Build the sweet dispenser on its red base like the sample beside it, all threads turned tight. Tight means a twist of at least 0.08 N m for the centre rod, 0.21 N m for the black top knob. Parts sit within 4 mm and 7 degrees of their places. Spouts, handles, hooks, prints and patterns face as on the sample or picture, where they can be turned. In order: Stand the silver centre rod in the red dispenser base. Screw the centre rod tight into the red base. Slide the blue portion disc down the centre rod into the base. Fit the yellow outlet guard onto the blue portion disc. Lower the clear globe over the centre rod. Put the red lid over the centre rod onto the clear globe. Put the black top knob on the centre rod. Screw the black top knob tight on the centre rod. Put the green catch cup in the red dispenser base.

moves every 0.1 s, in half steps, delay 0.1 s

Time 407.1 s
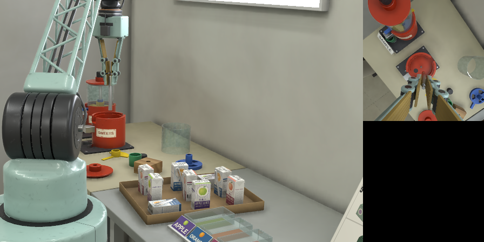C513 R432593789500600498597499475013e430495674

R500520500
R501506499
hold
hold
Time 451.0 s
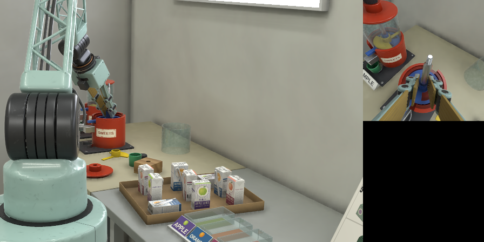C513 R431621789529581551587500451023e415473659

hold
R500504500500500500500
hold
hold
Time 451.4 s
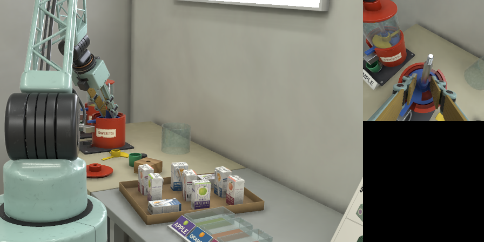C513 R431621789529581551587500451038e415473659

hold
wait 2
R492478486500500500518
R484452469
R474426450500502500500
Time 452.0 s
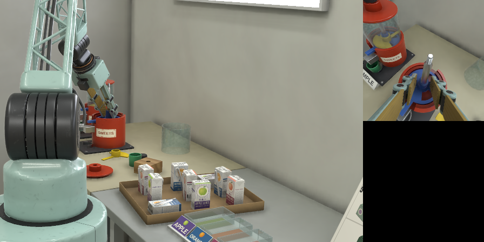C513 R430619788529581551587500451038e415469656

R473426440499508499500
R483450430497522500500
R494480422497534500500
R510516429497540500500
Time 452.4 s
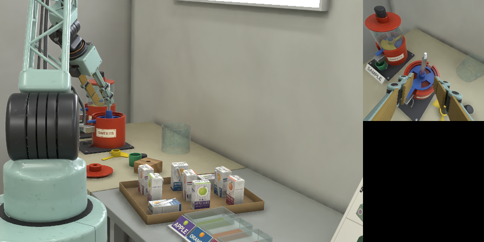C513 R425606775533580549582501443056e410459646

R518538435499540499500
R522552445499540499500
R525560451497542497500
R525564459496542499500
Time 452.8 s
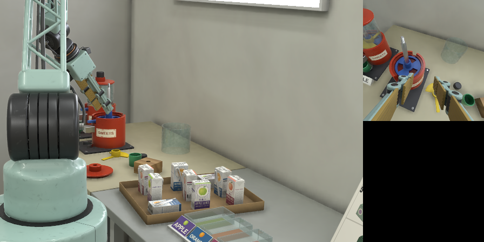C513 R429613762545580539564502423056e406463649

R526568464496540499500
R526572469499540499500
R526574478499538499500
R526572486499530499500
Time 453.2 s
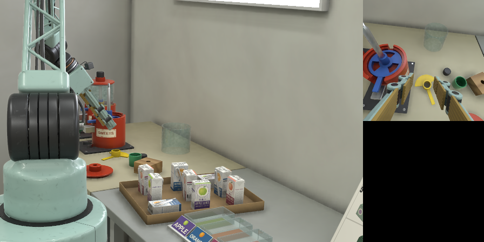C513 R434627755554581524539501408056e404474658

R523564495499518499500
R514540497
hold
hold
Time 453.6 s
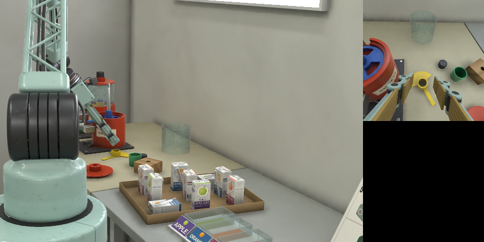C513 R438638754557580517529500404056e404481663

R499500501
R500502500500500500500
hold
R503508500
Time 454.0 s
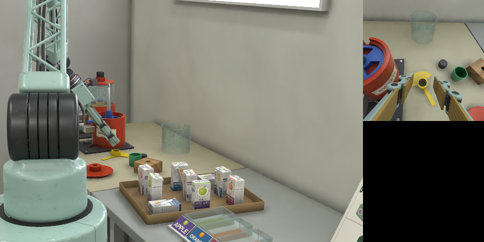C513 R438638754557580517529500404056e404481663

R507520504
R511534506
R513540504
R511538503
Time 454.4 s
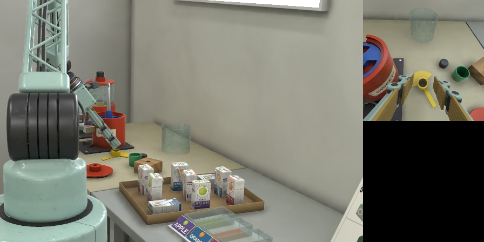C513 R439643755557580517529500404056e405485666

R508530500
R504516501
hold
hold
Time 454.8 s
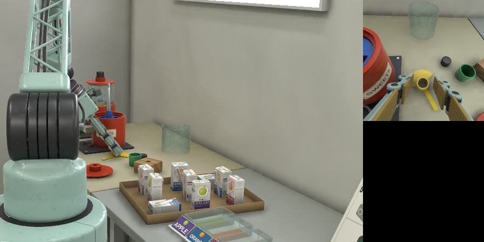C513 R441648755557580517529500404056e405488668

hold
R500500500500500500460
R500500500500500500460
R500500500500500500460
R500500500500500500460
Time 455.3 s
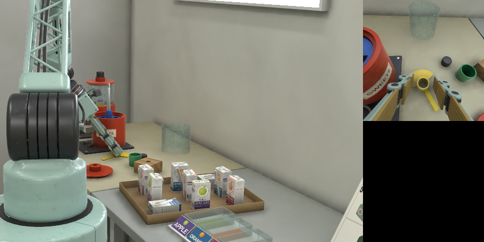C513 R441648755557580517529500404043e405488668

R500500500500500500464
hold
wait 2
R500482500
R500462500501496501500
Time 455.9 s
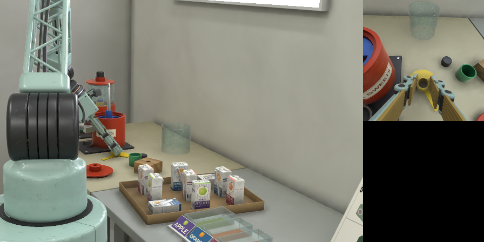C513 R441648755557580517529500404033e405487668

R499430501506482506500
R500412503507466510500
R499410501505454514500
R500424503503448514500
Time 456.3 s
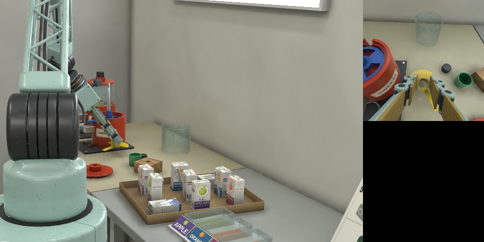C513 R440633756550581529544505411033e411470656

R501438504503446514500
R500440506504446516500
R499440504504446516500
R499440504505444514500
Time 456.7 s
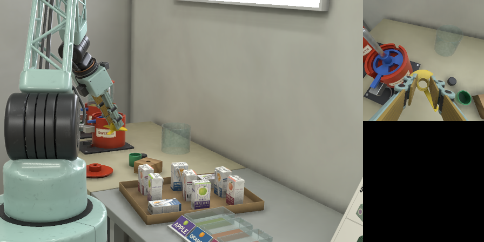C513 R440620757529584547573512433033e423455643

R498440507508444514500
R498440507508444514500
R498440507507444513500
R500438511510442510500
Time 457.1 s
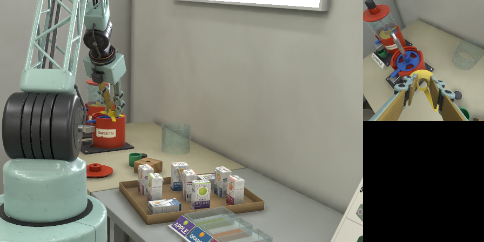C513 R439607758502582557592521467033e436446633

R498446507510442510500
R498438516510444510500
R500440517513444507500
R500444517511444506500
